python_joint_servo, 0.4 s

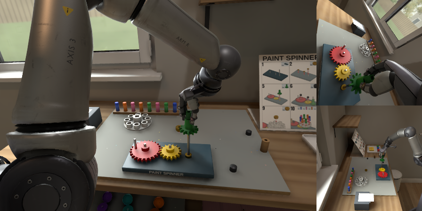R joints 155 9 -77 115 68 -69 -123, 285 -455 166, 2 0 -100, 99 16 2, 16, tips 13 24 104, 20 53 105, 5 54 105, -8 36 47. Torso joints 694. Base. Camera -146 -245 435, 87 -25 -43, -30 -95 -6
arm.servo_j([2.709, 0.152, -1.348, 2.009, 1.188, -1.207, -2.139])
arm.gripper.move(0.016)
arm.move_thumb(0.013, 0.024, 0.104)
arm.move_index(0.020, 0.053, 0.105)
arm.move_middle(0.005, 0.054, 0.105)
arm.move_ring(-0.008, 0.036, 0.047)
torso.move(0.694)
base.move(0.000, 0.000, 0.000)

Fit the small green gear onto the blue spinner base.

arm.servo_j([2.669, 0.248, -1.289, 2.051, 1.276, -1.122, -2.275])
arm.gripper.move(0.002)
arm.move_thumb(0.014, 0.034, 0.102)
arm.move_index(0.019, 0.048, 0.104)
arm.move_middle(0.005, 0.049, 0.103)
